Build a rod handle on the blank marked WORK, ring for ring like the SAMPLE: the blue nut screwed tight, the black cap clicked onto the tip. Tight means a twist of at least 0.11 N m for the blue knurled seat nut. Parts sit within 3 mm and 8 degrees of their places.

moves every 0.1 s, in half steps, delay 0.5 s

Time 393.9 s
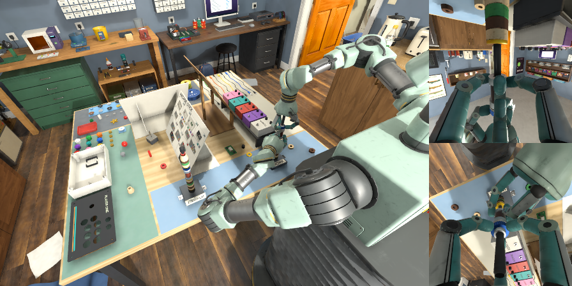C544 R570654432500600499415500552025t500479632i518509632m483511632e637575442 L569665433548517586420549535026t500516639i519484651m520511619e492663332

R506498500500632500500 Lt500487494
R506498500500612500500
R506496500500588500500
R504496500500554500500i475489480
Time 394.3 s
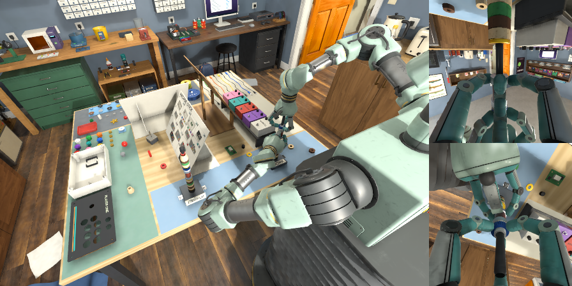C544 R570654432500600500478500598025t500479632i518509632m483511632e634566438 L570665432549517586420549535030t500522640i517487650m522512619e493663332

hold
hold
hold
hold
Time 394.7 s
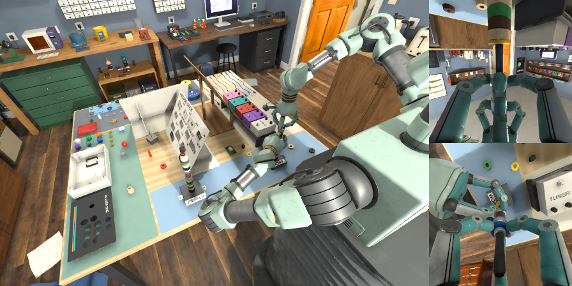C544 R570654432500600500552500585025t500479632i518509632m483511632e631558433 L570665432549517586421549535031t500520640i518485650m525513617e492663332

Rt500509495i486494492m513492492
Rt500499500i499500500m501500500
Rt500498500i501501500m499501500
R504498498t500498500i502502500m497501500
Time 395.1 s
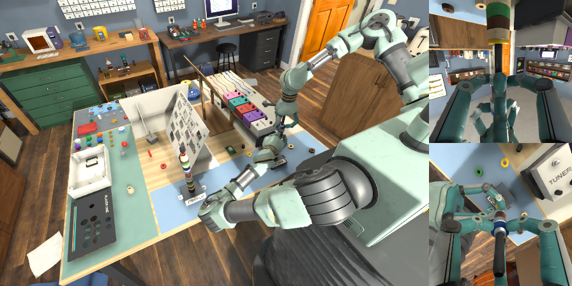C544 R570654432500600499571501571025t500479632i518509632m482511632e629555431 L570665433549517586421549535031t500519640i518486650m525513617e492663332

Rt500497500i503503500m497501500
Rt500494500i507505500m493503500
Rt500493500i506504500
Rt500497500
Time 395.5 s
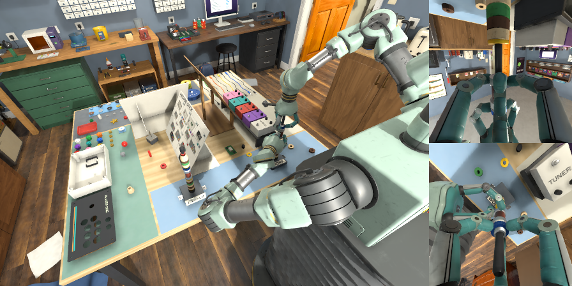C544 R570654432500600500571500571027t500477632i519509633m482511633e629555431 L570665433549517586420549535031t500519640i518486650m525513617e492663332

hold
Ri500501500
hold
hold
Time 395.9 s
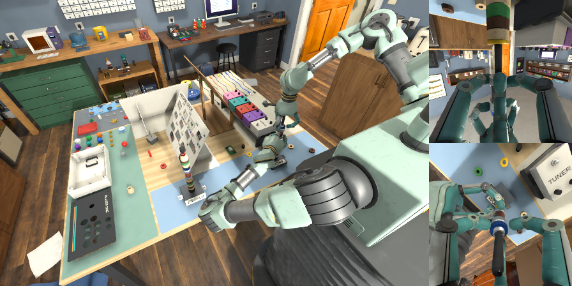C544 R570654433500600500570500571038t500472632i523513633m477513633e629555431 L570665433548517586420549535030t500518639i518485650m525513617e493663332

hold
hold
hold
R500498496
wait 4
R502478498 L504510494
R502456498 L504524494
R502428498 L504536494
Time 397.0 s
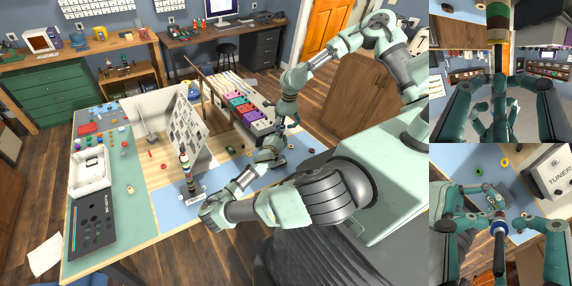C544 R570654432500600500570500571043t500470632i526515633m474515633e629555431 L570665433548517586420549535030t500518639i518485650m525513617e493664332

R504410496 L503538492
R504402496 L503540492
R502404498 L504540494
R502418498 L504542494t500496498
R502436498 L504536494t500493495
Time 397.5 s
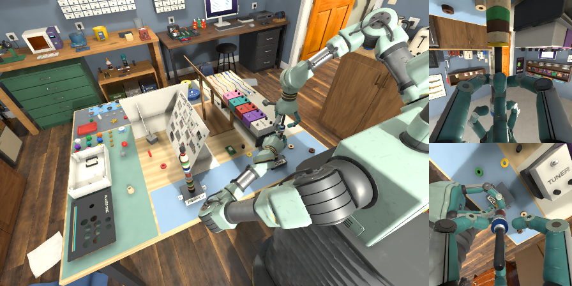C544 R570650432500600500570500571043t500470632i526515633m474515633e630552430 L570668433548517586420549535030t500518639i517485650m525513617e494665331

R502460498 L504524494t500492495
L502512494t500490494
Lt500489494
Lt500487493
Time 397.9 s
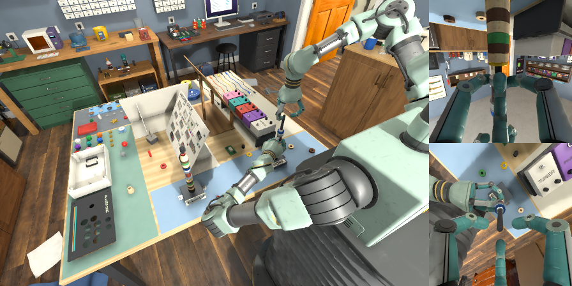C544 R570636432499600500570500571043t500470632i526515633m474515633e634546426 L570674433548517586420549535030t500518639i517485650m525513617e495667329

hold
Lt500510501i508496500
Lt500520505i509497499
Lt500518503i511501498
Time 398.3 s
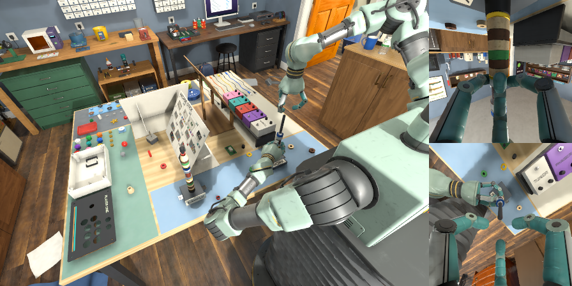C544 R570628432500600500570500571043t500470632i526515633m474515633e635542424 L570678433548517586420549535030t500519638i516485650m525513617e497669327

Lt500518501i510500498
Lt500511500i508499498
Lt500504500i504498498
hold
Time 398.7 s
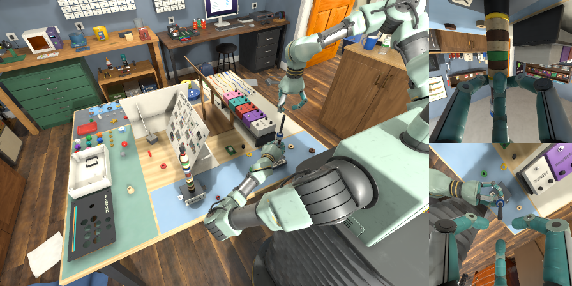C544 R570628432500600500570500571043t500470632i526515633m474515633e635542424 L570679433548517586420549535031t500519638i517484650m525513617e497669327

Lt500498500
Lt500498500
hold
hold
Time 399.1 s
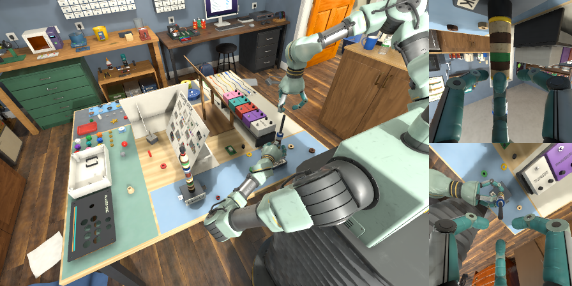C544 R570628432500600500570500571043t500470632i526515633m474515633e635542424 L570679432548517586420549535055t500543642i530483647m525513617e497669327

L493498484
L484498467
L473498448
L470496440
L470496442
L477498453
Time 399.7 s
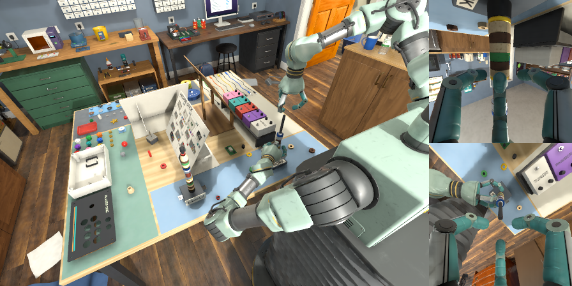C544 R570628432500600500570500571043t500470632i526515633m474515633e635542424 L570679432548517586420549535054t500541642i531482646m525513617e497669326

L486498471
hold
L500498496
hold
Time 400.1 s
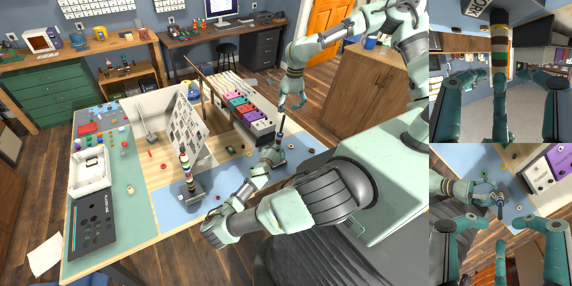C544 R570628432500600500570500571043t500470632i526515633m474515633e635542424 L565679424548517586420550535054t500541642i531482646m525513617e493667316

hold
Lt500494496i497502491m488494508
Lt500496497i504498496m460478521
Lt500508506i513493503m435463528
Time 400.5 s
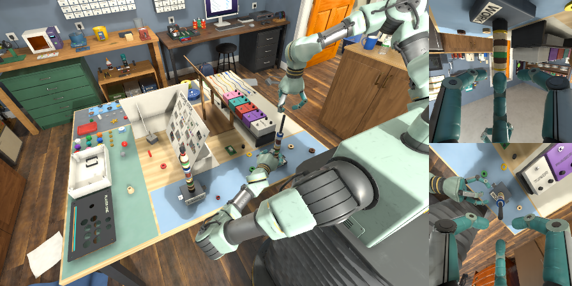C544 R570628432500600500570500571043t500470632i526515633m474515633e635542424 L562679419548517586420550535054t500541642i531482646m525513617e491666312

Lt500519507i519489505m447470520
Lt500522505i521488503m457476509
Lt500526502i523486501m469483501
Lt500525501i520488501m469482500
Lt500518500m479487498
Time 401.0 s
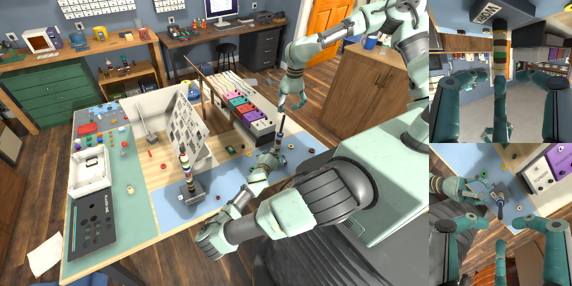C544 R570628432500600500570500571043t500470632i526515633m474515633e635542424 L562679419548517586420549535034t500537639i531482642m502501632e491666312

Lt500507500i509495499m489493498
Lt500502500
Lt500503499
hold
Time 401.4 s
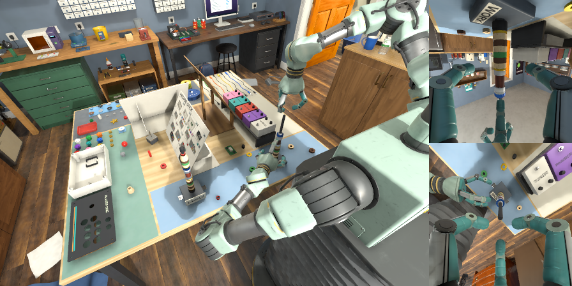C544 R570628432500600500570500571043t500470632i526515633m474515633e635542424 L562679419548517586420549535106t500562647i555468647m450472648e491666312

R504498502 L500498500t500496499i496502500m504502500
R513494513 L494500504494496498500t500488500i489506500m511506500
R524490529 L485504511490492499500t500488500i490506500m510506500
R535484548 L473506520482484495500t500490500i490506500m509506500
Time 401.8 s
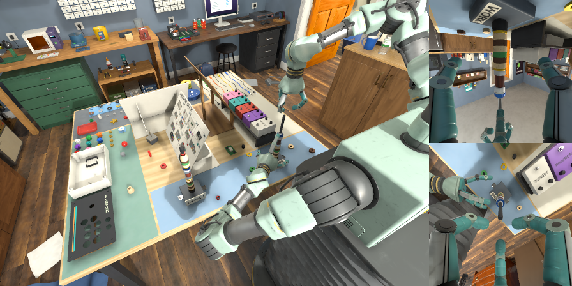C544 R570628432500600500570500571043t500470632i526515633m474515633e635542424 L562679419548517586420549535142t500580648i571459646m430459647e491666312

R544480563 L464510528478480495500t500494500i490506500m510506500
R555478575e552530529 L456512535471476492500t500495500i490506500m510506500
R561476582e558538534 L450512539469472492500t500495500i490506500m510506500
R563482576e556538531 L446514541465470492500t500494500i490506500m510506500
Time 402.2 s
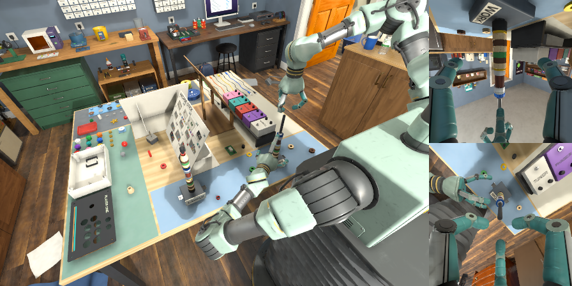C544 R571628433500600500570500571043t500470632i526515633m474515633e637542425 L562679419548518586420550533130t500573647i563463647m437463647e491666313

R558484567 L444514542465470492500t500492500i490506500m510506500
R545490549 L446516539465470492500t500491499i490506498m510506497
R528488536e517520513 L452514537465470490500t500491500i490506494m510506493
R513492521e505518512 L460514533465470490500t500491500i490506490m510506489
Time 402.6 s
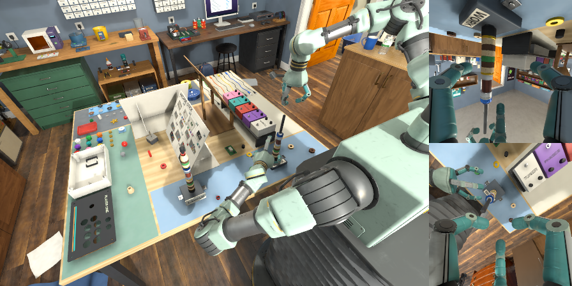C544 R578625444500600500570501571043t500470632i526515633m474515633e646546429 L555682424538529588420557516105t500564647i551470647m449471647e490665317

L466514530465470490500t500491500i489506488m510506489
L474514526465470492500t500488493i496502494m504502494
L481514521465468492500t500488489i497502496m503502497
L491512517465470492500t500488488
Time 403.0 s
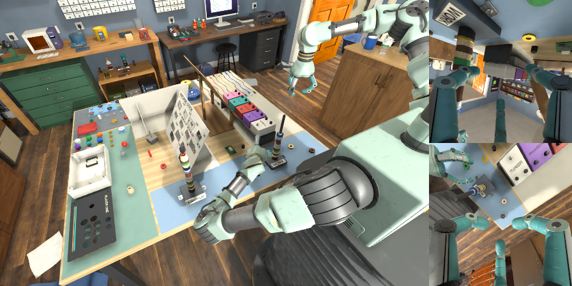C544 R587623455499600499570501571043t500470632i526515633m474515633e652549431 L546685431526543586421561493083t500555647i541477646m460477646e489663323

L497512514465470492500t500491496i496502497m504502497
L501512512465470492500t500493501i487507493m513507493
L503512512465470490500t500503502i499500500m500499500
L503512512465470490500t500501497m497498502
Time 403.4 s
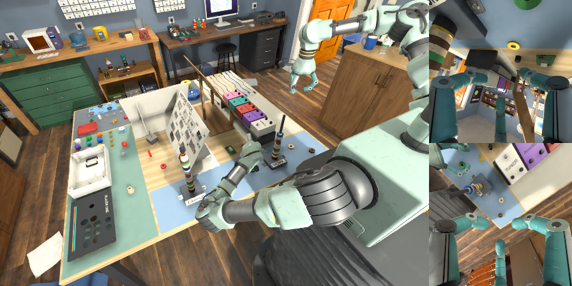C544 R588622458500600500570500571043t500470632i526515633m474515633e653551432 L538689437513561578430562464054t500540643i528484634m472484634e492661335

L503514512465470490500t500501496i506496503m494496503
L503514510465470492500i503498501
L503514510465470492500
L503512510465470492500
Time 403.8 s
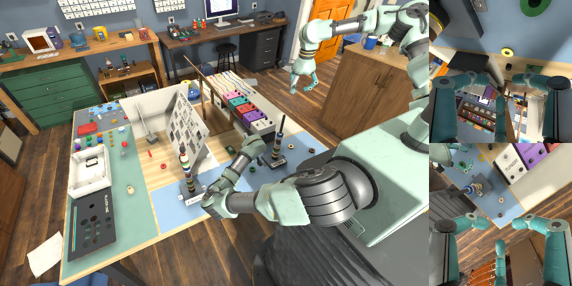C544 R588622458500600500570500571043t500470632i526515633m474515633e653551432 L537692439504575566442555440034t500529637i520488629m480488629e497661345

L503512512465470490500
L503514512465470490500
L501514510465470490500
L501514510465470492500
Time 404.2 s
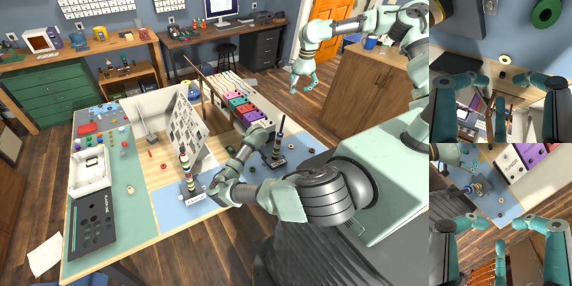C544 R588622458500600500570500571043t500470632i526515633m474515633e653551432 L537695441499586551455545423044t500531633i525485632m475485632e501659353

L501514510465470492500
L502512508469472492500
L502508508474476494500
L502506504482482495500
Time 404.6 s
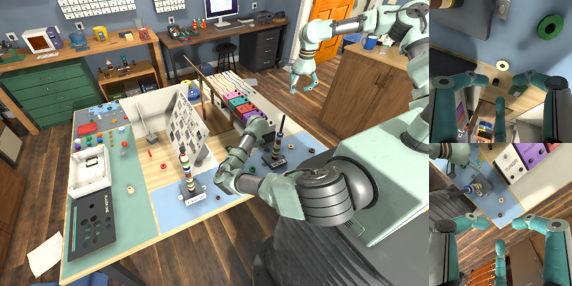C544 R588622458500600500570500571043t500470632i526515633m474515633e653551432 L538699443496596529475527407044t500531633i526485632m474485632e508655366

L500502502486488497500
L500502500
R500496496 L500498500496496498500
L500498498
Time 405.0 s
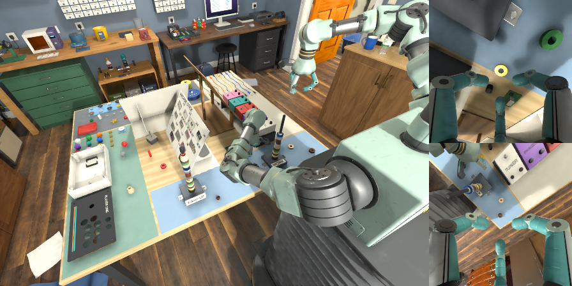C544 R588622458500600500570500571043t500470632i526515633m474515633e653551432 L538701444497599511491511401044t500531633i526485632m474485632e513651373

hold
hold
hold
hold
